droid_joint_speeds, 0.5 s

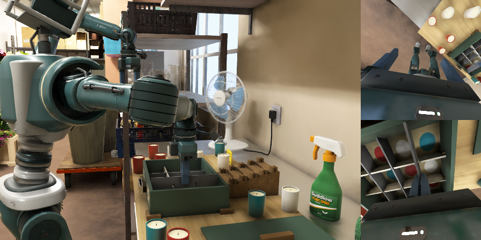R joints 104 89 -115 132 -98 81 -109, 305 -349 88, 0 0 -100, -46 -89 0, 3. L joints 159 20 -144 105 -29 71 -139, 395 138 332, 0 0 -100, 0 -100 0, 110. Torso joints 473. Base. Camera -235 -1016 407, 61 78 -16, 79 -62 1

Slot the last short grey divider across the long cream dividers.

[-0.06, -0.03, -0.04, -0.02, -0.06, -0.08, 0.01, 1.00, 0.00, 0.00, 0.00, 0.00, 0.00, 0.00, 0.00, 0.00, 0.000, 0.000, 0.000, 0.000]
